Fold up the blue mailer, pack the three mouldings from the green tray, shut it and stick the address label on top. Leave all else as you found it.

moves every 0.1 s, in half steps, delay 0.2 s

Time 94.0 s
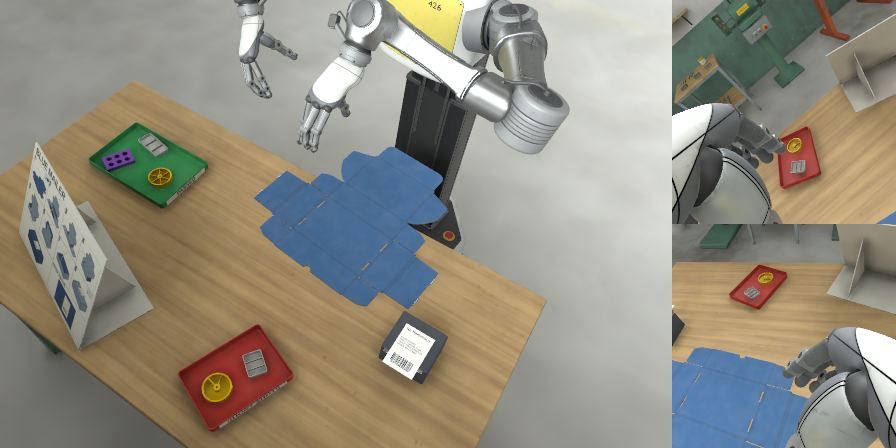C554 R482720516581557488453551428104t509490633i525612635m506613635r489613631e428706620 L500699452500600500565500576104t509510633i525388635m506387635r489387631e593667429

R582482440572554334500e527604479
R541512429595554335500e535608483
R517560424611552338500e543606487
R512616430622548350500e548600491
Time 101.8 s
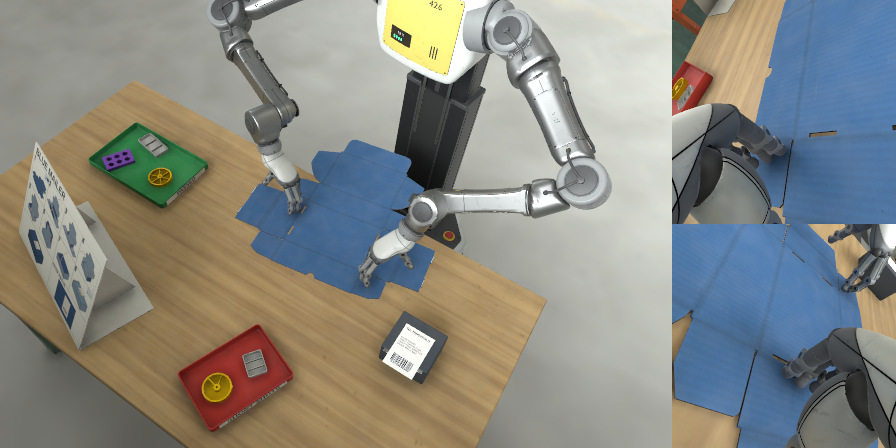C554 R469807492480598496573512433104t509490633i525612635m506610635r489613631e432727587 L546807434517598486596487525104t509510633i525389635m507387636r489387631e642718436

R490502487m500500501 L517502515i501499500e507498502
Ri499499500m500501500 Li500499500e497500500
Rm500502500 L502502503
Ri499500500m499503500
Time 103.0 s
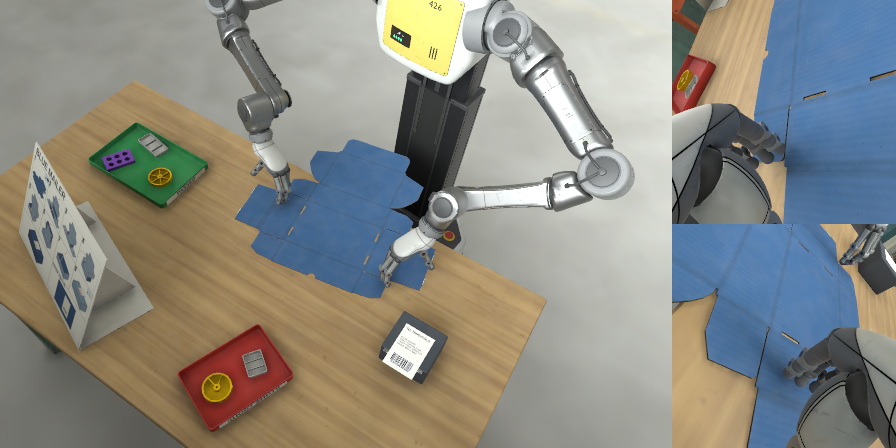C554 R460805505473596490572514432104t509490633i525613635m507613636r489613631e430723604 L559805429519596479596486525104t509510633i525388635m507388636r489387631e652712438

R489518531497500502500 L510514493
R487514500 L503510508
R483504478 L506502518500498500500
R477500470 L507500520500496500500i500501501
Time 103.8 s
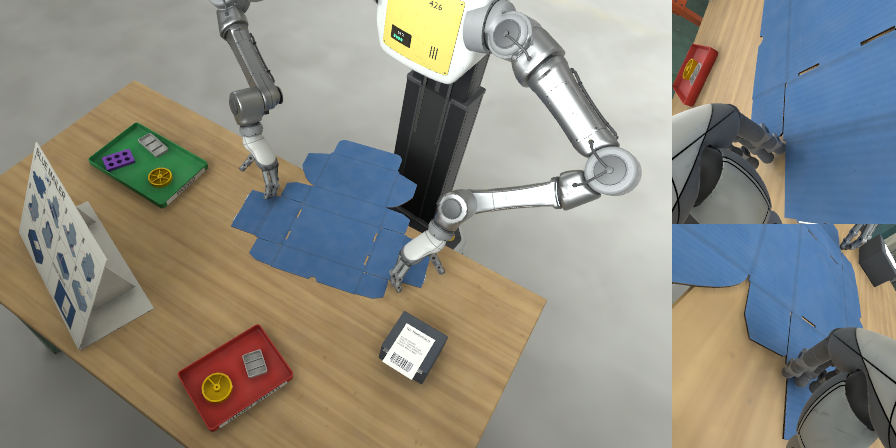C554 R451807505470595488571514431104t509490633i525612635m506613635r489613631e429721605 L564807430521595476595486529104t509510633i525388635m507388635r489387631e655714441

R461500449501504502500 L509500531499492498500
R463500448501504502500 L511500537500492500500e501510504
R466500448501506502500 L511498542500492500500
R470500445 L511498547500492500500i500498499
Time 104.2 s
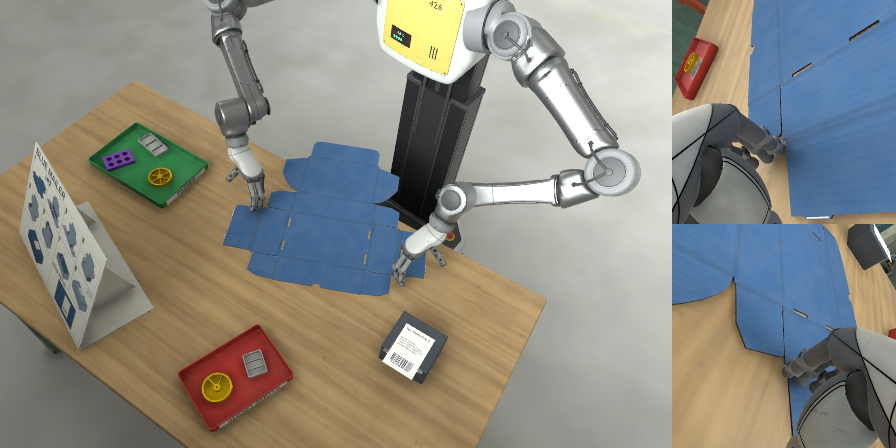C554 R442807493470595489570513430104t509490633i525612635m506614635r489613631e429720594 L566807436522595477593486534104t509510633i525389635m507388635r489387631e657717442

R474500442500506503500m501498500 L511500554500490500500
R478500441500506503500 L510500560500490500500
R482500443500506503500 L508500564502492499500
R489498446m500498501 L507498565502492499500i501496499
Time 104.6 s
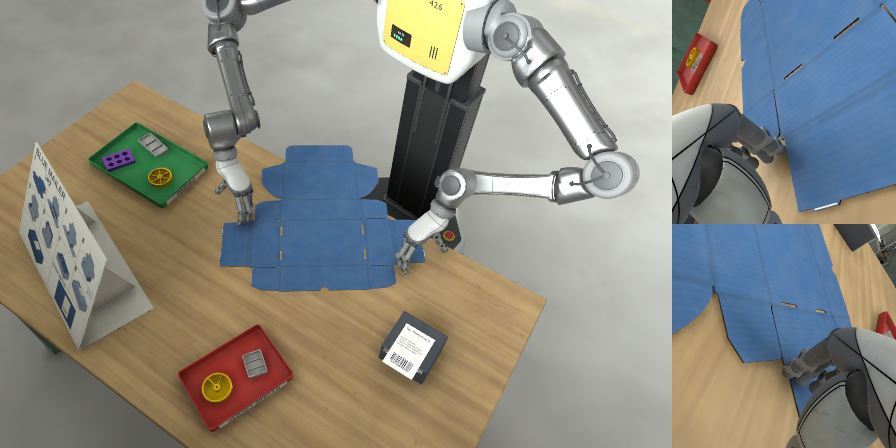C554 R436807480470595490567513427104t509490633i525612635m507613635r489613631e430720582 L569807447524595479590487541104t509510633i524391636m507388635r489387631e658722445

R494498449501506502500i499500500 L505498566500490500500e488540511
R498498451500506500500 L504500568499490498500i501496499e483546511
R502500450498504501500 L501500567499492498500
R506500452500504503500i499502499 L495498566500492500500
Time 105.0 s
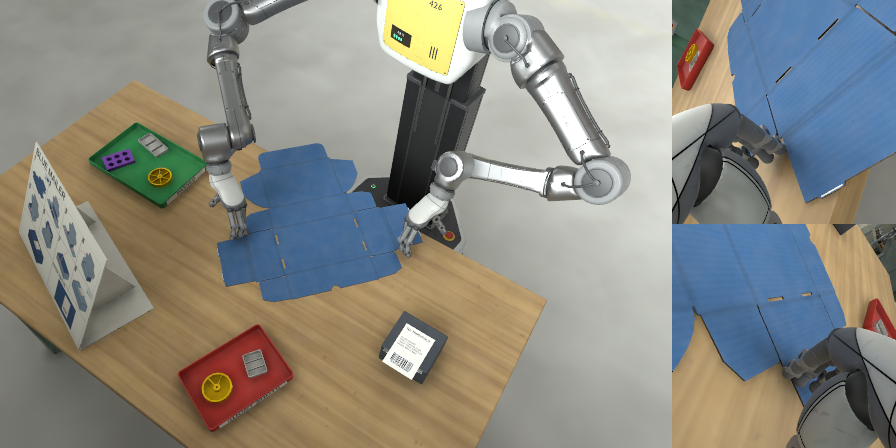C554 R434807469470595491564514424104t509490633i525611635m507613635r489613631e433722571 L570807462525595481587486547104t509510633i525387635m507388635r489387631e657731448

R509498453500506503500e521502449 L494500565502492499500
R513498455i500502499m499500500 L491500564502492499500
R513498458500504500500m500501500 L488500564499492498500i500501500
R513498465500504500500i501505498 L488500557499494498500
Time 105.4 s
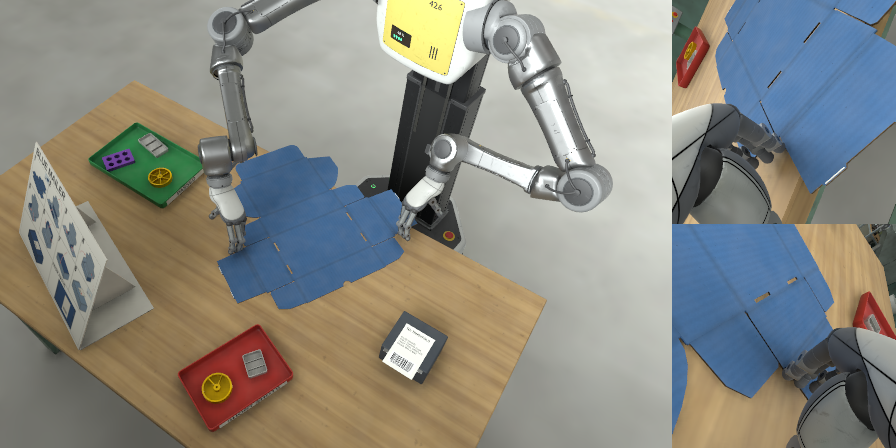C554 R436807458469595492562514423104t509490633i523609636m507611636r489613631e437722561 L569807476526595483584486553104t509510633i525386634m507388635r489387631e652743453

R512498473i501506498 L490500543502494499500i500502501e469538516
R511498482498502501500 L492498529
R507498490i501506498 L493498520500498500500
R505498496
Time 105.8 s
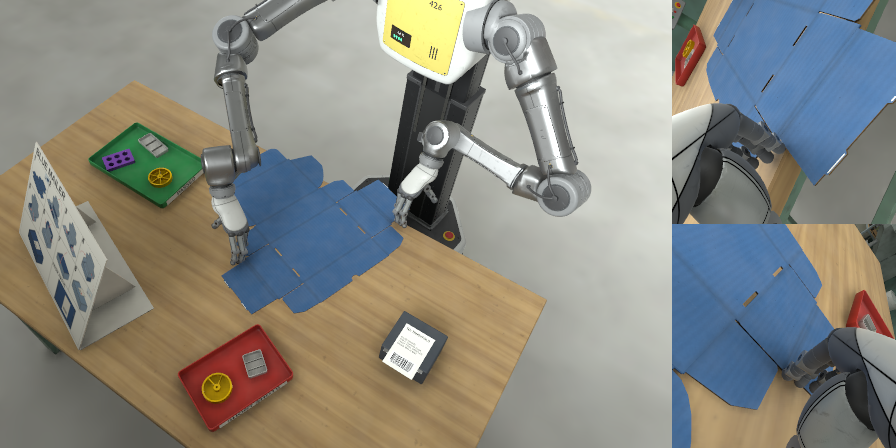C554 R438807451469595493560514421104t509490633i524611635m507612636r489613631e441723555 L566807485528595484581486557104t509510633i525388635m507388635r489387631e646753458

Ri501502499
hold
Ri501500500 Li501499500
Ri500501500
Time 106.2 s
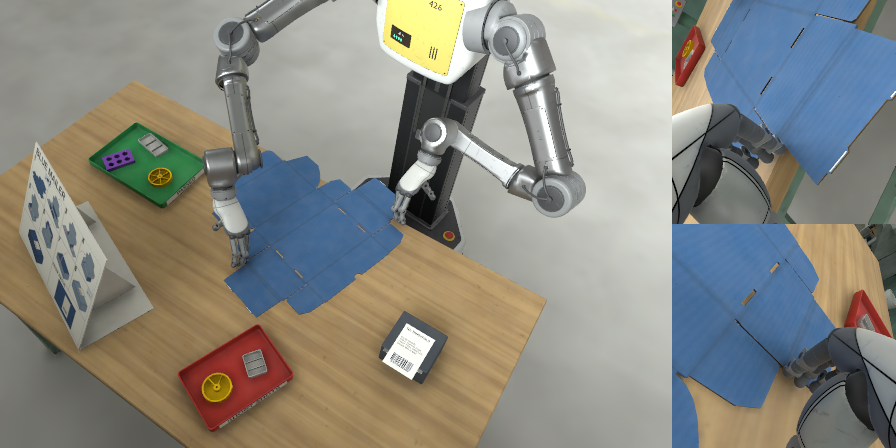C554 R439807450468595493560514421104t509490633i525611635m507612636r489613631e441724554 L566807486528595484581486557104t509510633i525388635m507388635r489387631e645754459

hold
L501500502
R501498504
Li500498499
hold
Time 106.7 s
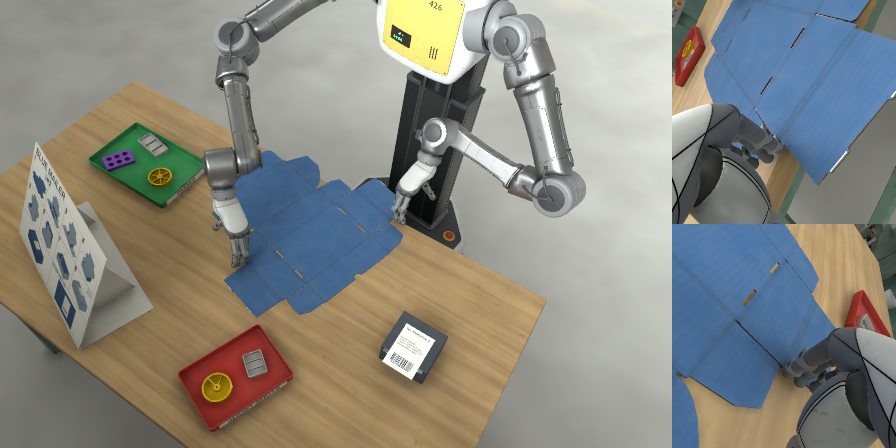C554 R439807450469595492560514421104t509490633i525612635m507612636r489613631e441724554 L566807486527595484581486557104t509510633i525389635m507388635r489387631e645754459

hold
R507474510500502500500 L493476498i500496499
R519452521500504500500 L482454489500502500500e486504498
R538456547500508500500 L458452474500504500500i500496499e470502487
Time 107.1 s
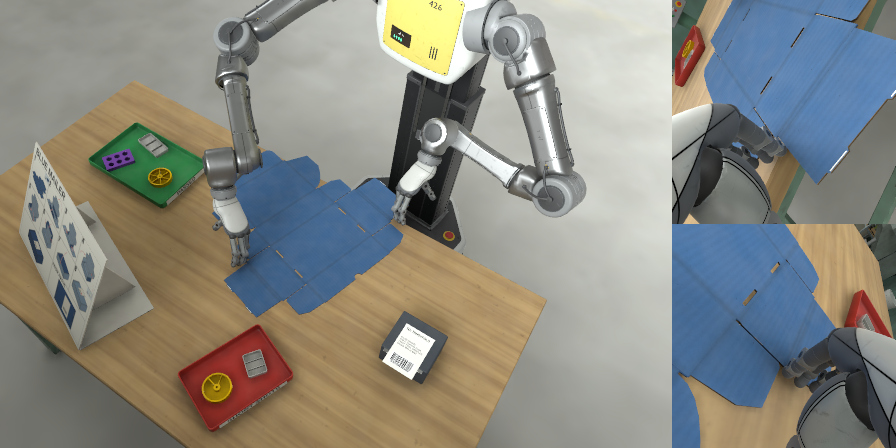C554 R439807451469595493560514421104t509490633i525612635m507612636r489613631e440723556 L566807486528595484581486557104t509510633i525391636m507388635r489387631e645754458

R558472566500510500500 L439458456499508498500i500499500
R567484575500512500500 L436458443499512498500
R571488574502514499500 L443456435500516500500
R573490573502514499500 L450464428500518503500
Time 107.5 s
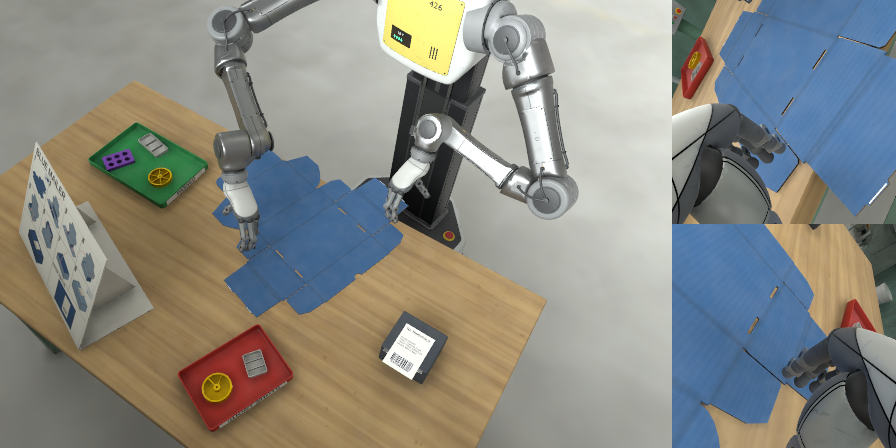C554 R448798461468594494554514417104t509490633i525612635m507612636r489613631e435723569 L556797478527595483584485553104t509510633i525387635m507388635r489387631e637751452

R576492573500514500500 L453474422500518503500e492436453
R576494573500514500500 L452484421498514501500e486442458
R574496571502514499500 L445494421498512501500
R573500573502516499500 L440504425500510503500
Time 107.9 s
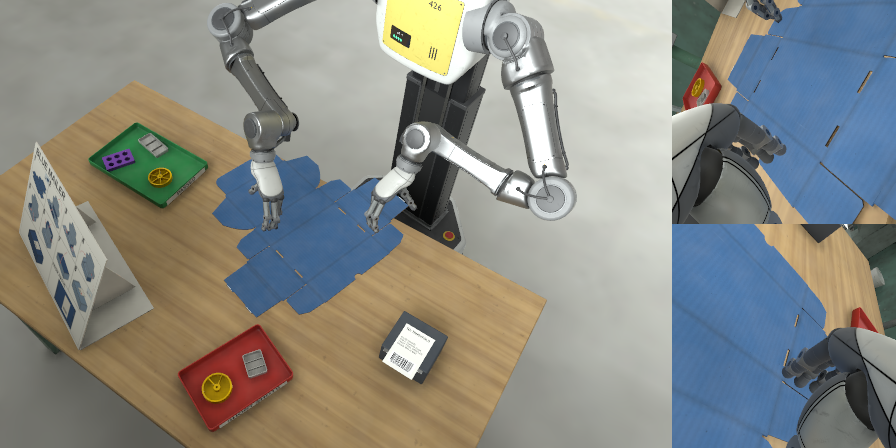C554 R464796477467594497545513412104t509490633i525612635m507612636r489613631e435731581 L544790462525595480590485542104t509510633i525389635m507388635r489387631e633739442

R574502571502516499500 L439508426500508503500
R578502569502518499500 L438512429498508501500
R578504569503518500500e528548514 L435516431498506501500e452488486
R578506566501518502500e533550510 L434518432500504503500
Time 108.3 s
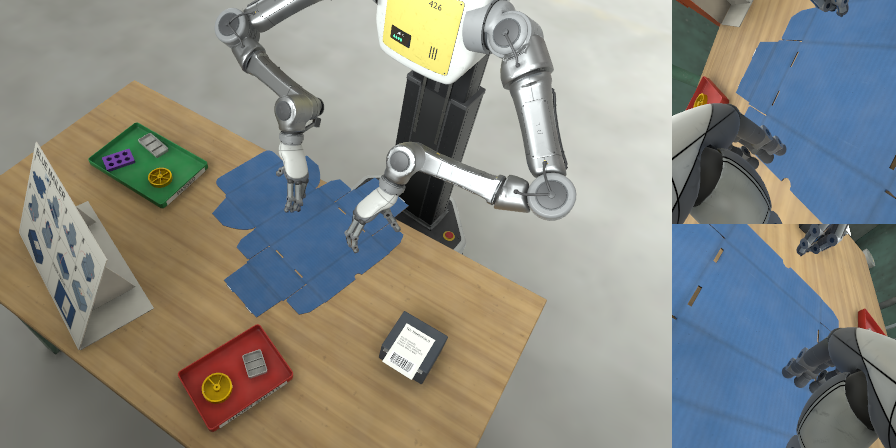C554 R480796492468595501534513407104t509490633i525612635m507612636r489613631e439741588 L531791445524595478592485535104t509510633i525389635m507388635r489387631e626734438

R578506566501520502500 L432518434500504503500
R580508565502522499500 L433520435498504501500
R580510565502524499500 L432520436498504501500
R581514564501526502500 L431522439
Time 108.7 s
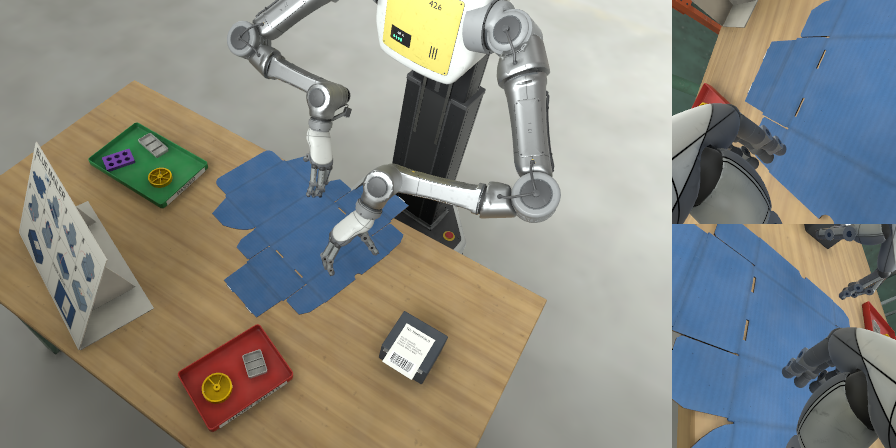C554 R497797507469595506520513403104t509490633i525612635m507612636r489613631e448754591 L516795430523595477594485532104t509510633i525389635m507388635r489387631e613733436

R582516558501530502500e580572497 L431522439498502501500
R583520550503538500500e594572491 L431524439
R577522539503542500500e602568493 L436522443497502502500
R548516524501528502500e569542495 L462514466
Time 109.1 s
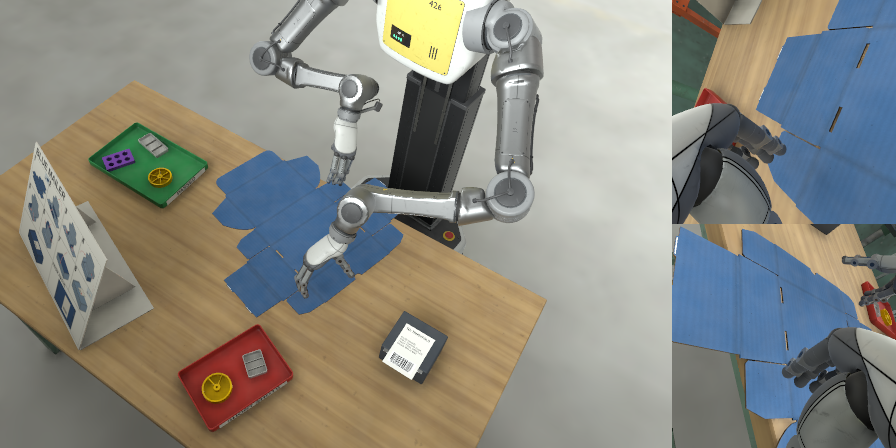C554 R515800520471595513498513401104t509490633i525612635m507612636r489613631e466770592 L500800415523595477594485530104t509510633i525389635m507388635r489387631e598733437

L488506491498502501500
R502500503
L501500502498500501500
hold
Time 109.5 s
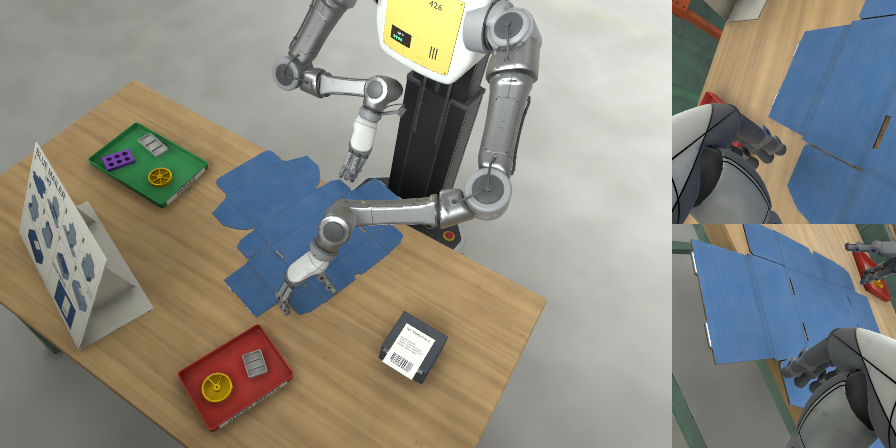C554 R523803524473595518481513403104t509490633i525612635m507612636r489613631e475775592 L493803409522595477595485529104t509510633i525389635m507388635r489387631e592733438

hold
R503500500
R502502499
hold
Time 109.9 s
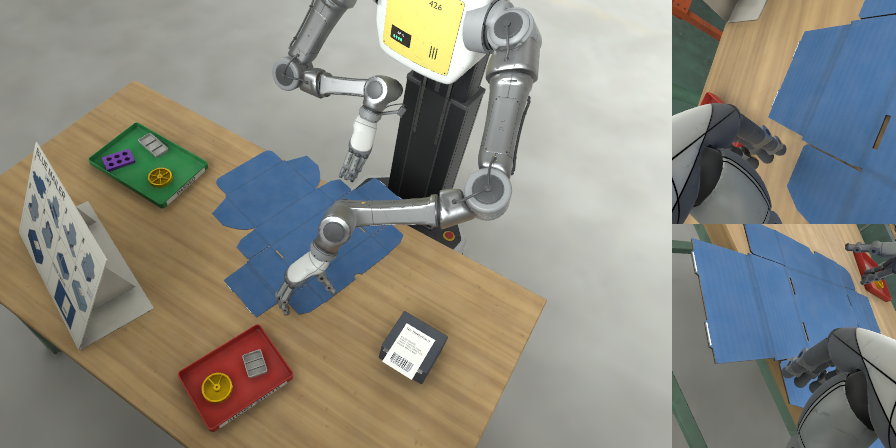C554 R523803524473595518481513403104t509490633i525612635m507612636r489613631e475775592 L493803409521595476595486529104t509510633i525389635m507388635r489387631e592733438

hold
hold
R500516503 L501516504
R500530503 L501530504
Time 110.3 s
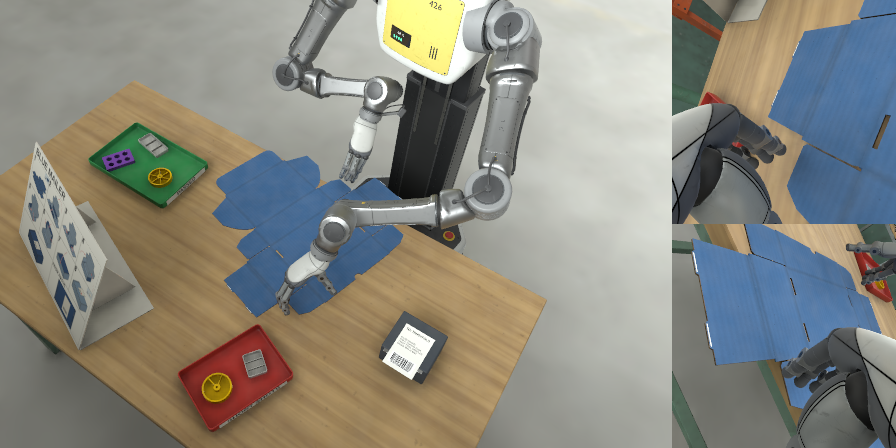C554 R523803524473595518481514403104t509490633i525612635m507612636r489613631e475775592 L493803409521595476595486529104t509510633i525389635m507388635r489387631e592733438

R490522500 L510522507500502500500
R477506500500498500500 L524506509500504500500
R466500508500496500500 L535500503500506500500
R459500519500496500500m499503499 L542500496500508500500i501499500
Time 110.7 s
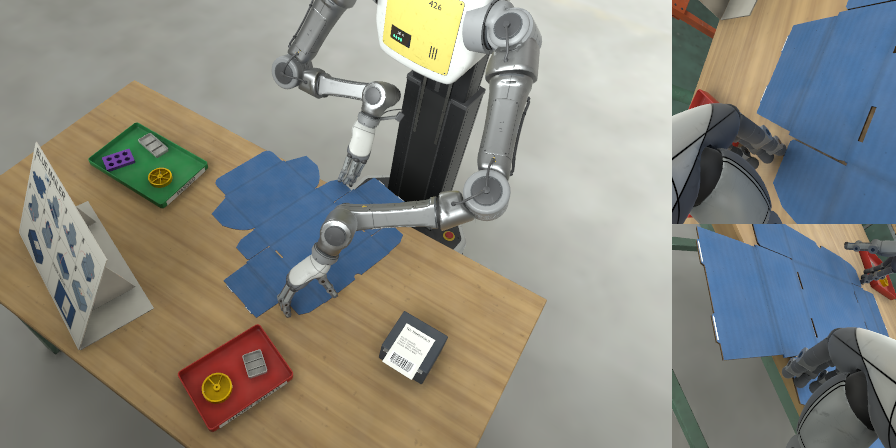C554 R521807524473595518482514403104t509490633i525612635m507610636r489613631e473775594 L495807410521595476595486528104t509510633i524388635m507388635r489387631e594735439

R449500522502494499500m499504499e445466537 L548500494500510500500e545484486
R441502522502492499500m499505499e437456540 L554498492500512500500i502500500
R436502518500492500500e440452543 L555498493502512499500i502502501
R434500515500494500500e444450542 L556500498502512499500
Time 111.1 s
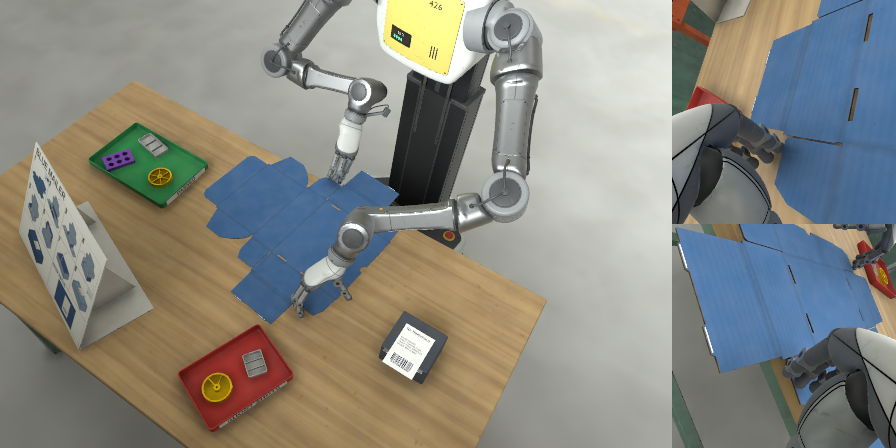C554 R510807528473595517487514402104t509490633i525613635m506613635r489613631e462768602 L505807408519595474597487521104t509510633i524386634m507388635r489387631e605733436

R432500514500494500500e448448537 L554500502500512500500
R433502508501494502500m500499500 L550498502500512500500i501503501
R434502502503494500500 L548500504502510499500
R433500501502494499500 L546500508502510499500
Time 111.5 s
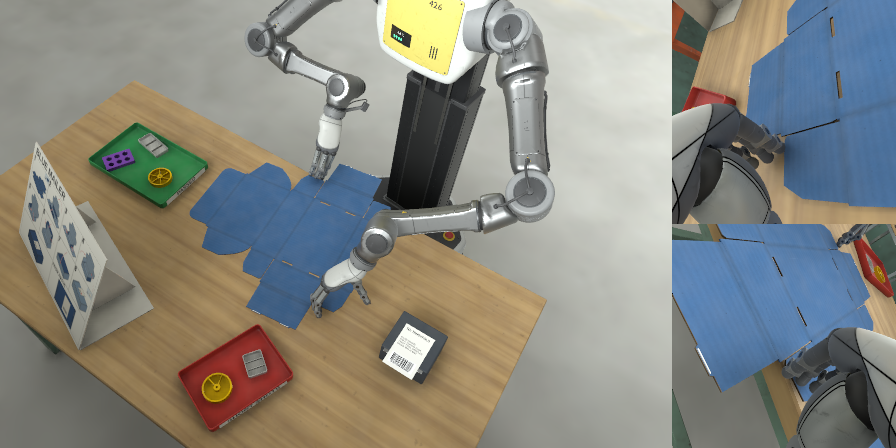C554 R496807530472595515492513401104t509490633i525612635m506614635r489613631e451757611 L517807408516595472598487512104t509510633i525388635m507388635r489387631e617730435

R432500496500494500500i499501500m500498501 L543500510500510497500i501500500
R432500494500494500500 L541500511500510497500
R434500492500494500500 L538500514500510500500i501498500
R436500488500494500500e469450506 L535500516500510500500
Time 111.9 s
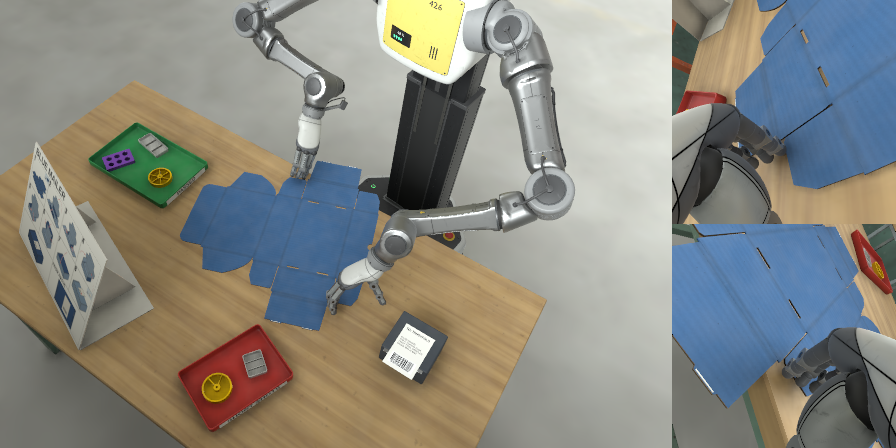C554 R481807529472595514498514401104t509490633i525612635m506613635r489613631e443745617 L526807409515595471599486505104t509510633i525390636m507388635r489387631e626726435

R438500487501494502500e471452502 L533498520502510499500i501498499
R436500486501494502500i500502499e476458501 L530500523502512499500
R435500484500494500500e480462500 L525500523500510500500
R435500481500494500500i501503499e482466496 L525498526500510500500
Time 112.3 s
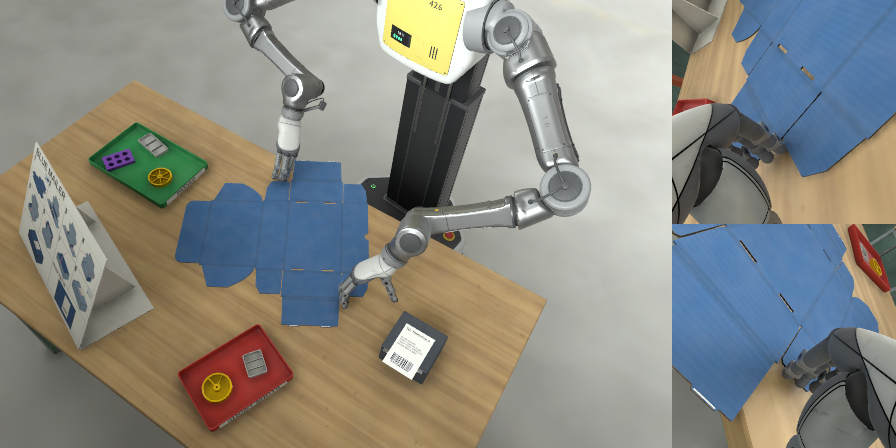C554 R467807526470595513503514401104t509490633i524611635m506612636r489613631e437735619 L533807413512595470599486496104t509510633i525387634m507388635r489387631e633724435

R437500480500494500500e484468492 L522498529500510500500
R440500480500494500500i501506498e484470489 L520500533500510497500
R439500479500494500500e485472487 L518500537502510499500i500501500
R439500476500494500500e487476482 L515500539500510500500
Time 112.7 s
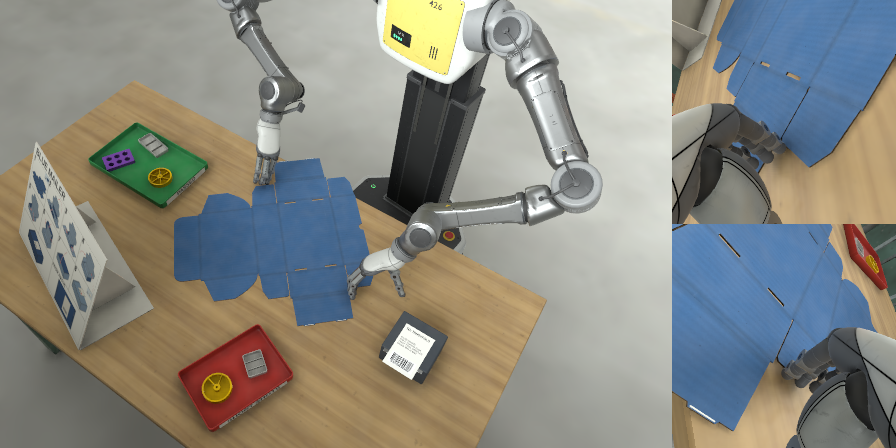C554 R453807521470595511508514401104t509490633i525611635m506612636r489613631e433727618 L538807419510595469598486489104t509510633i525388635m507388635r489387631e638722436

R439500476500494503500e488478481 L513500543500510500500i501500500
R442500476500494503500i500504499 L511500547502512499500i501501501
R442500476500494500500 L508498554502512499500i501502501
R442500476500494500500 L505500559500510500500
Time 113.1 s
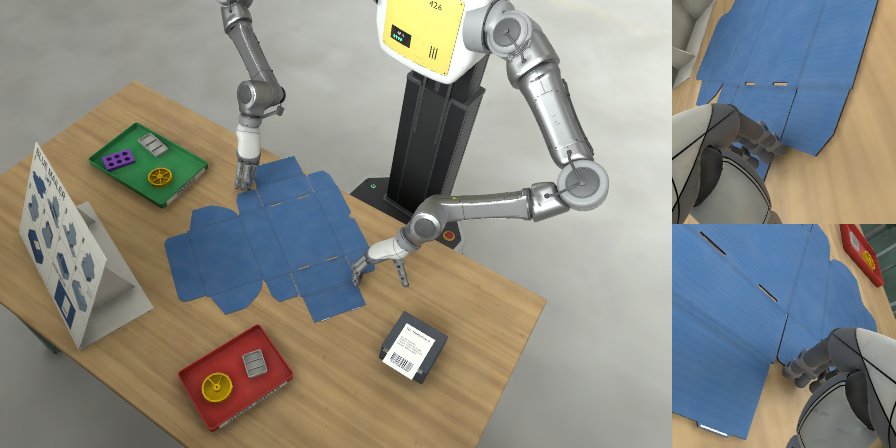C554 R439808516469595509513514402104t509490633i525613635m506612636r489613631e431722615 L541807428507595469597487481104t509510633i524390635m507388635r489387631e642722437

R443498478500492500500 L503500563500510500500i501500499
R447498480500492500500i500499500 L501500564499512498500
R458498484i500498501 L500500556499510498500i501500500
R472498489501498502500i500497501 L498500544502506499500
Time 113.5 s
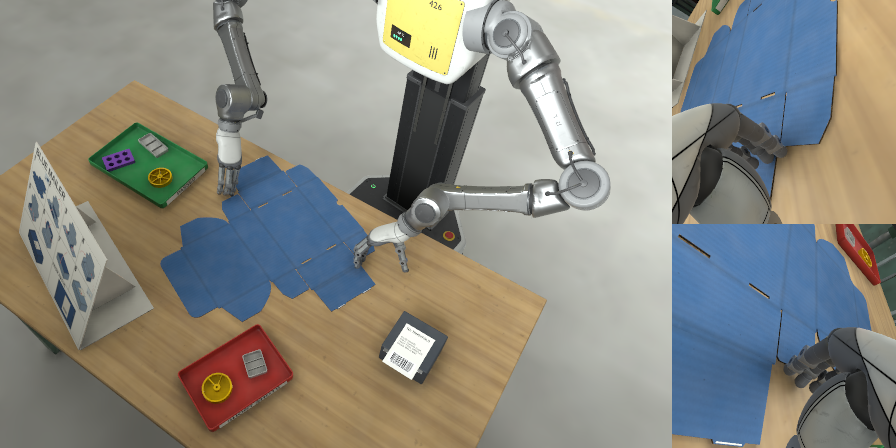C554 R427808511469595507519514403104t509490633i525616634m506612636r489613631e428717610 L541807441505595468595486473104t509510633i524392635m507388635r489387631e644725439

R482498493501498502500 L500500533502504499500i501502501
R490500497i500498501 L499500521500504500500i501503501
R494500499i500498501 L500500510i501503501
R498500501 L501500504i501503501
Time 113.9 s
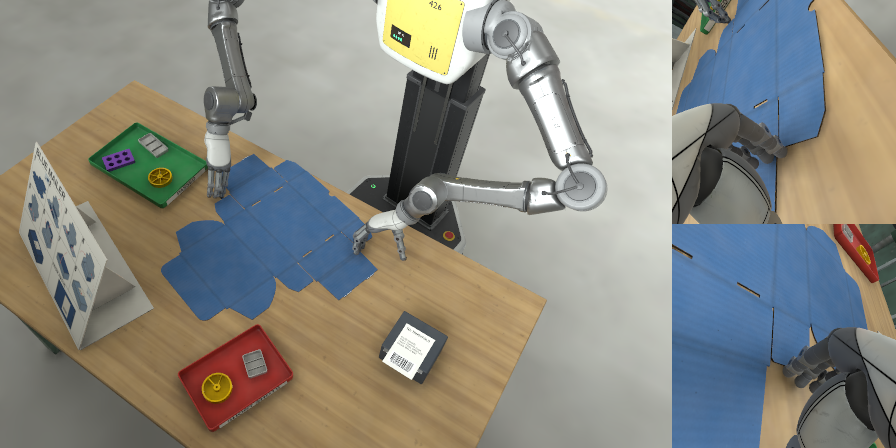C554 R422807509469595507520514403104t509490633i525614634m506612636r489613631e428716607 L541807448503595468594486470103t509510633i525394636m507388635r489387631e644728440

hold
hold
R500478503 L504480499
R498456504500498500500 L504458499i501501500
R501438502 L500438500i500494499
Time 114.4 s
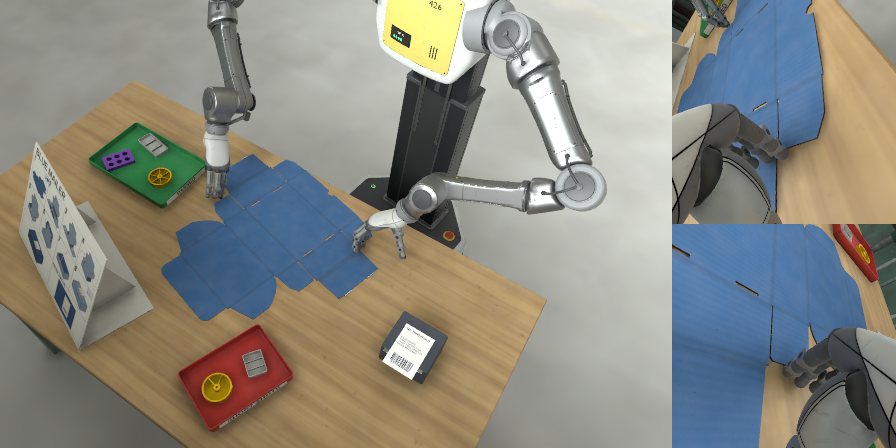C554 R421807509469595507520514403104t509490633i525612635m506612636r489613631e427714608 L541807449503595468594487470102t509510633i525396637m507388635r489387631e644727440

R504432502500500500500i500501500 L500432503i499492498
R503454500 L500454503i499493498
R503484500 Li500496499
hold
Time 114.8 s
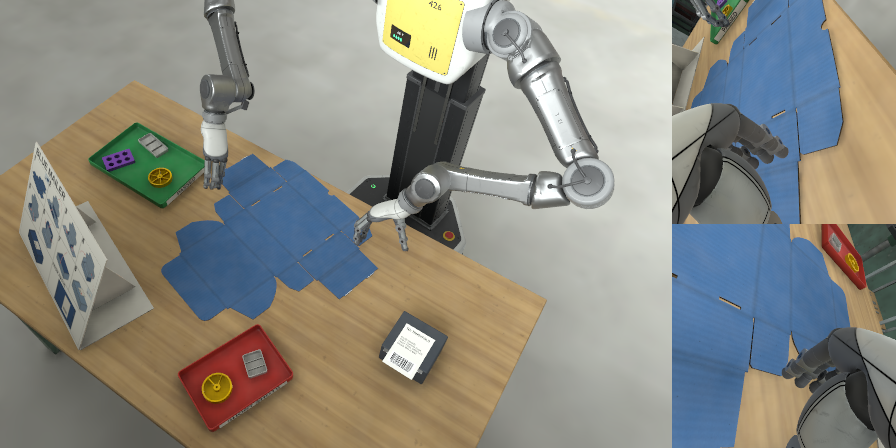C554 R421794509469595507521513403104t509490633i525611635m506612636r489613631e426706610 L541794449503595468594487469104t509510633i525390636m507388635r489387631e645719437

hold
hold
Li498500500m499507500r500502500
Li496500500m498531494r499521500
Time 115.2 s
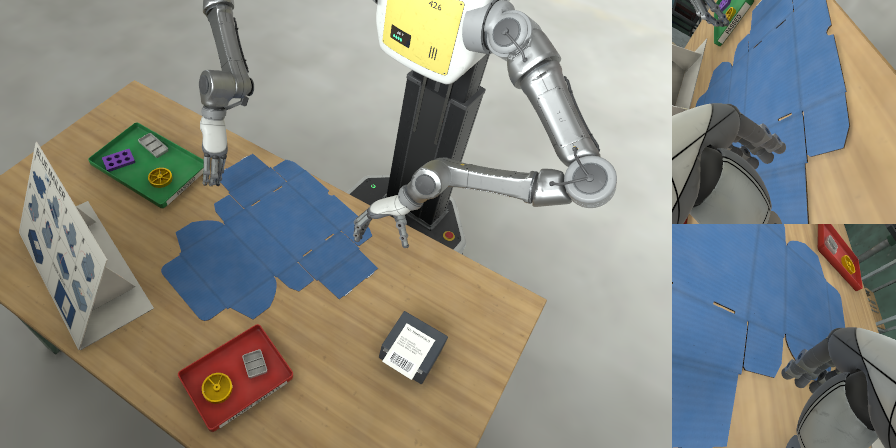C554 R421794509469595507521514403104t509490633i525611635m506612636r489613631e426706609 L540794449503595468594486469104t509510633i525387635m507388635r489387631e644719437

Li493500500m499556473r499555485
Li493501500m500555455r500564458
Lm500533453r501546444
Lm500511472r502517456
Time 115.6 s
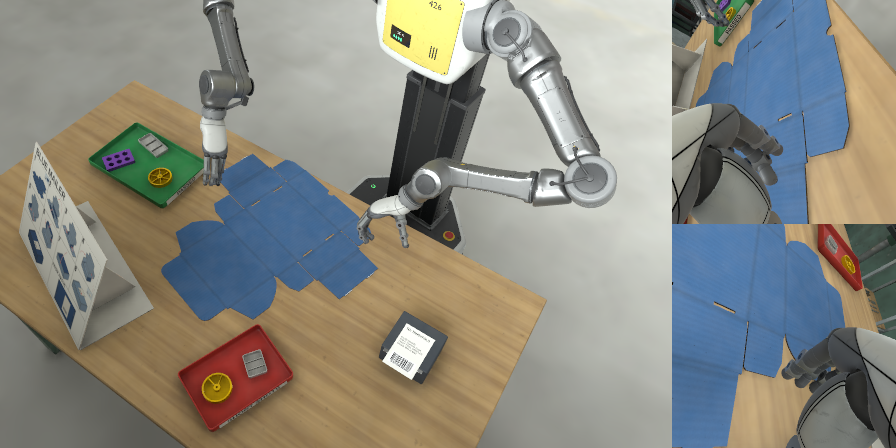C554 R421794509469595507521514403104t509490633i525611635m506612636r489613631e426706610 L540794449503595468594486469079t509510633i519389635m506442611r488440617e644719437

Lm501502492
Lm501501496r501500493
hold
Ri499502499m500493500r500498500
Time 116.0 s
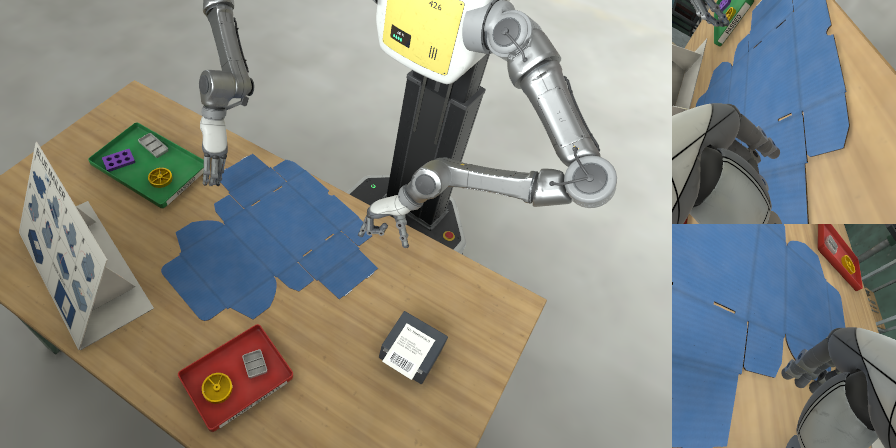C554 R421794509469595507521514403104t509490633i525611635m506612636r489613631e426706610 L540794449503595468594486469073t509510633i516388634m506453584r490457573e644719437

Ri496502499m499468494r499479500 Lm500500499
Ri493502499m499443471r499445485
Ri493503499m500446452r500436458
Rm503468457r501454445
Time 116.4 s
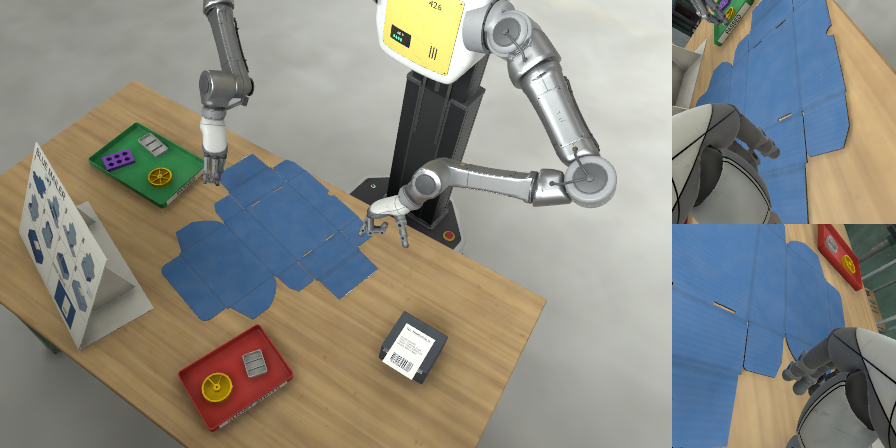C554 R421794509469595507521514403089t509490633i521610635m503579628r488589631e426706610 L540794449503595468594486469073t509510633i516388634m507453580r490457572e644719437

Rm502490473r502482459
Rm500498489
Rm500499494r501499493
Rr500501495
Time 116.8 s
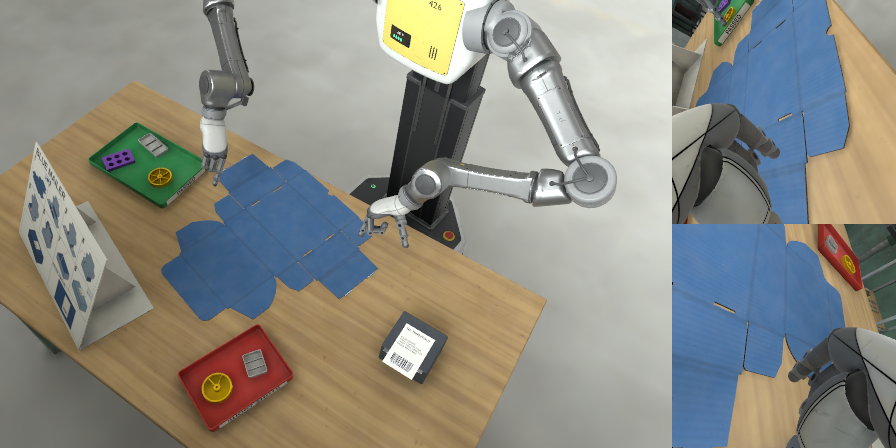C554 R421794509469595507521514403074t509490633i517612634m506547583r489543576e426706610 L540794449503595468594486469073t509510633i516388634m507453580r490457572e644719437

hold
hold
Le500510503
Le508536517
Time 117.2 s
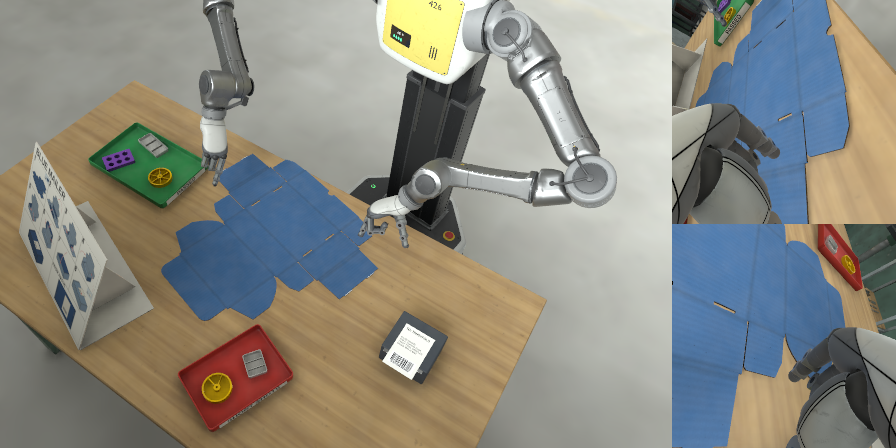C554 R421794509469595507521514403073t509490633i516612634m506547580r489544572e426706610 L540794449503595468594486469073t509510633i516388634m507453580r490457572e644719437

Le514564532
Le514578542
R503498500 Le511582547
L501498502e504584552
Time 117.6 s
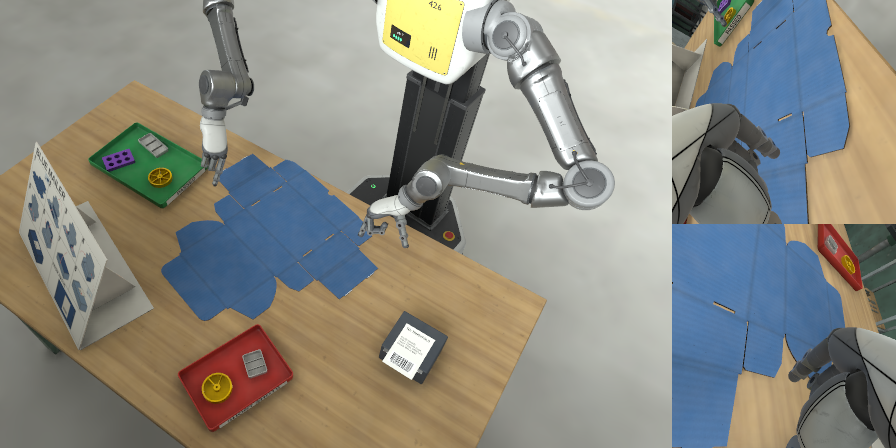C554 R421794509469595507521514403073t509490633i516612634m506547580r489544572e426706610 L540794449503595468594486469073t509510633i516388634m507453580r490457572e648731443

Le498586557
Le490588563
Le482590569
Le475586569
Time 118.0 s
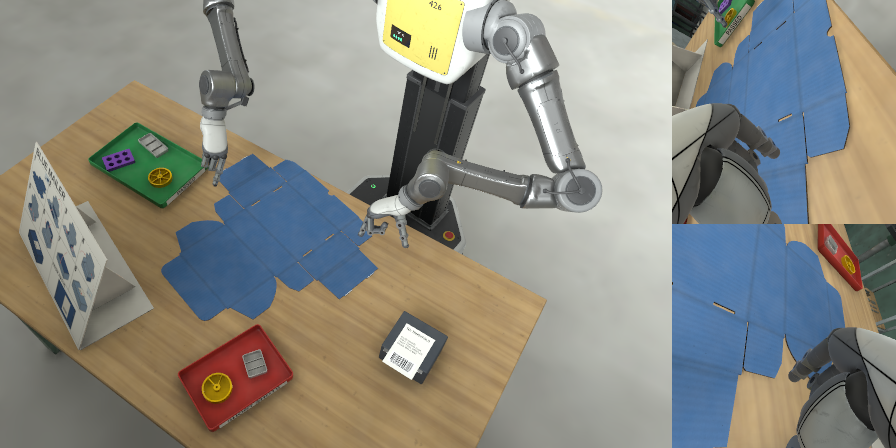C554 R421794509469595507521514403073t509490633i516612634m506547580r489544572e426706609 L540794449503595469594487469073t509510633i516388634m507453580r490457571e648749456

Le478556547
L501498502
hold
hold
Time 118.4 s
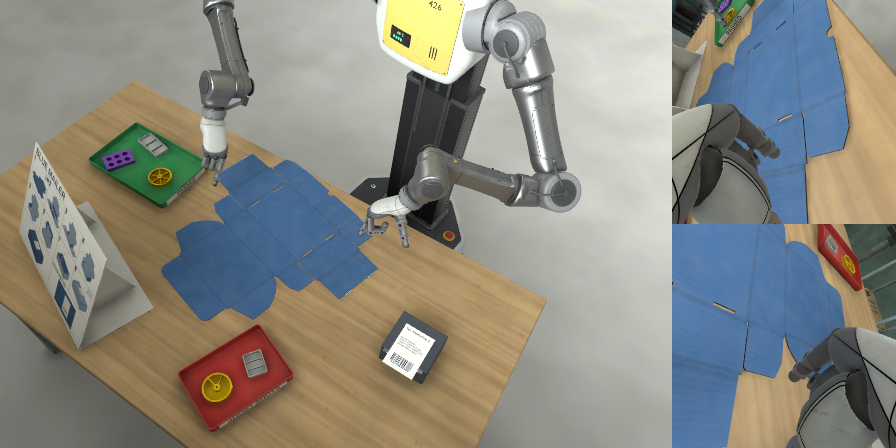C554 R421794509469595507521514403073t509490633i516612634m506547580r489544572e426706609 L541793449503595468594487469073t509510633i516388634m507453580r490457571e646761466

hold
hold
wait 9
R487484477496496495500t501503501i500494502e495482476 L461506479509500506500t501497501i500504501
R475472451492492489500t501507501i500490502e491468452 L422512457518500511500t501493501i500508501
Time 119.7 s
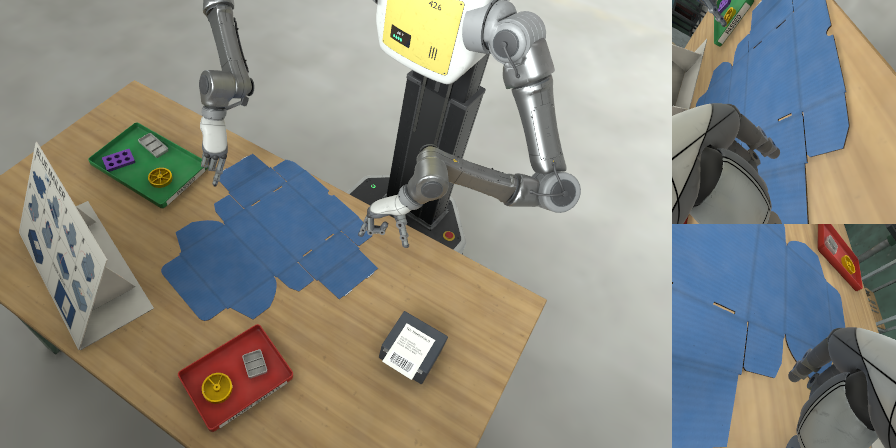C554 R421794509469595507521514403073t509490633i516612634m506547580r489544572e426706609 L541794449503595468594486469073t509510633i516388634m507453580r490457571e646761466

R469472436491490484500t502510501i500488501 L406514446522500516500t502490501i500510501
R476478435488488481500t502511500i500489500 L407514447522500519500t502489500i500510500
R492490446483486478500t502509499i500491498e498480444 L408512449522500519500t502491500i500510499e420502481
R510508457481482475500t502509498i500491495e503516458 L410512451519500518500t502491498i500511495e414500483
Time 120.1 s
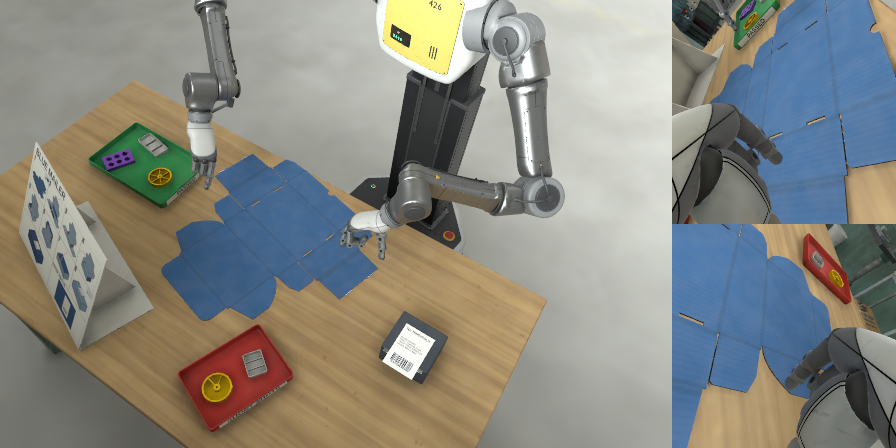C554 R416789496480598498529504404057t510500634i517599636m506547580r489544572e424698599 L521797439494598483595500468057t510500634i516399636m507453580r490457571e631761460

R529530478481482475500t502509495i500490492e508556481 L410512451519500518500t502491495i500511492e410494481
R545546496482482473500t503510492i500490490 L408512452522500519500t503490491i500510489e405488481
R548554506482482473500t503510490i500490492 L407512450522500519500t503490490i500509493e397482483
R544550509483484475500t502510493i500491496 L414512453518500517500t502490493i500509496
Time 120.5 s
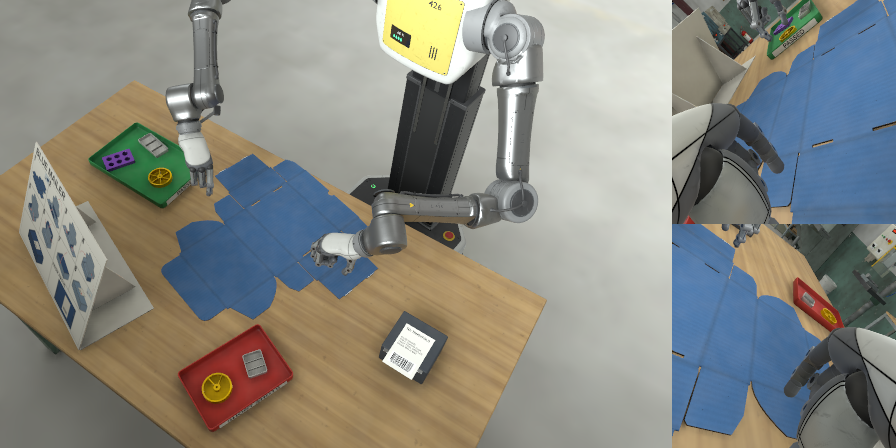C554 R421795489500599483540485410038t513512629i517586628m506547580r489544572e425708595 L501801429482598500594517469037t513488629i517414628m507453580r490457571e611760456

R530530507489490486500t502509496i500497499 L448506472510500510500t502491496i500504499
Rt501505500 L484500492i500503500
Rt499502502i501493498m500500499r500500499 Lt499503503i501504499m500500499
R504496502t499493502i500498500m501500500r501500500 Lt499494502i502513496m500500497r500499497
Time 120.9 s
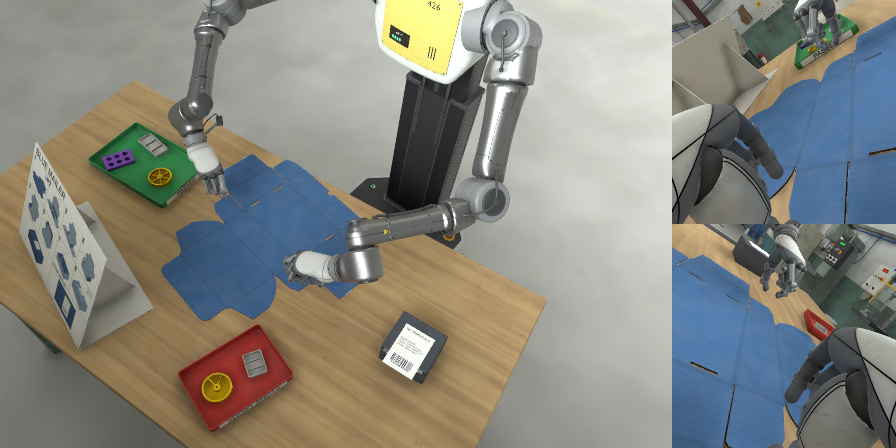C554 R428803490513596475545472415023t515523622i517579624m506547580r489544572e429721597 L488803422475597509592526471023t515477622i517422624m507453580r490457571e598756454

Rt499497499r501500500 L502498499500500503500t499504500i500501500m500499500r499500500
Rt500500498m500500501r500500501 Lt500500498m500500501
Rt501503498r499500500 Lt500502498r500500502
Rt501504499 Lt501493498i500502499
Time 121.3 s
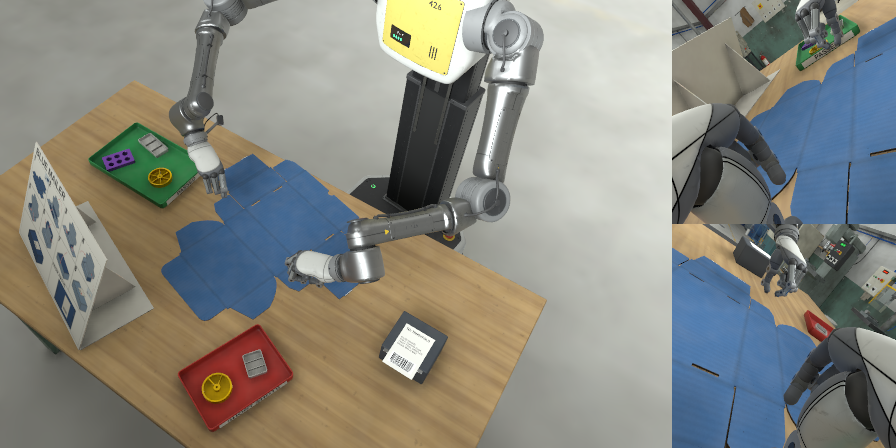C554 R428803490513596475545472415026t515520623i517577624m507547580r490544571e429721597 L488803422474596508592527471022t515478623i517426623m507453580r489457571e598756454

R504510499t500508499i501493498m500500499r500500499 L502512503t501497500i500499500
R506536498t501516496i503484494m500500497r500500497 L501538504
R506548498t500501500i500501500m500501500r501500500 L500546503
R503538498r500500501 L500536500498498501500t500501500
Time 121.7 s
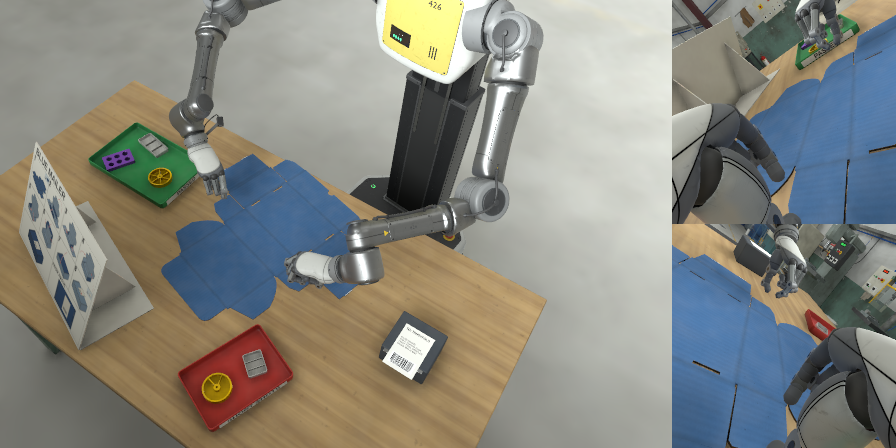C554 R428806490513596475545472415014t516528621i518570622m507547579r489544571e430724596 L488807423474596508592528471019t516474622i517424623m507453580r490456572e597757455

R502520499m500500502 L501518502
L502506503500500500500
Rt499497501 L502506503
Rt499496502
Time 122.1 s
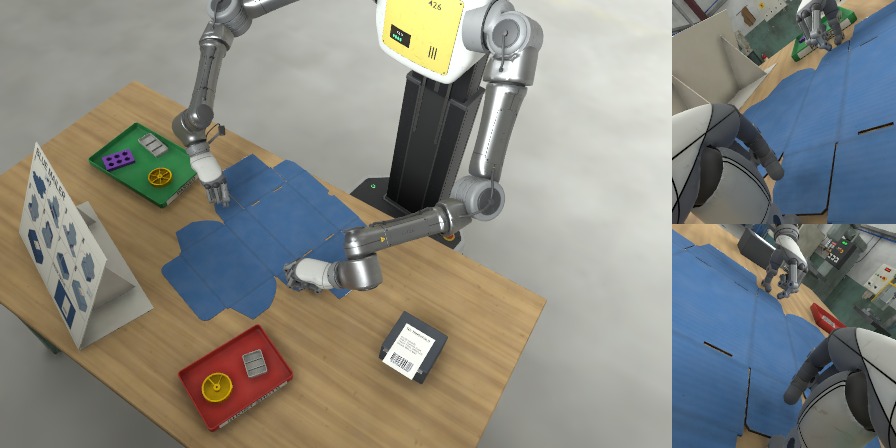C554 R428811489513596475545472415018t516527621i517576623m507547580r489544571e432728594 L488811423473596508592528471020t516474622i517423624m507453580r490456572e595758456

hold
R504502499t499495502 L501504504t500502501
R508502497 L496504508
R511502492t499495502 L492502513t500503502
R513502490 L489502516
